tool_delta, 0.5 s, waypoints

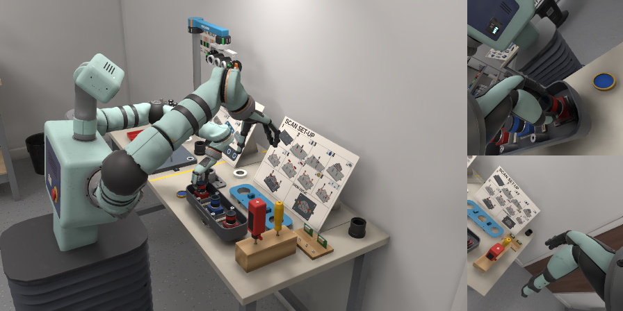R 63 482 995, 0 100 1, 87 0 50, 81, tips 13 -10 103, 18 89 104, 3 90 105. L -111 856 1423, 0 100 0, 69 0 73, 27, tips 12 -19 104, 18 -59 105, 4 -58 105. Base. Camera 1746, 1 46 89, 100 -1 0

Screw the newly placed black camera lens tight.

R500500500t500500500i500500500m500500500 L500500500500500500507t500504500i500496500m499496500 B500500500
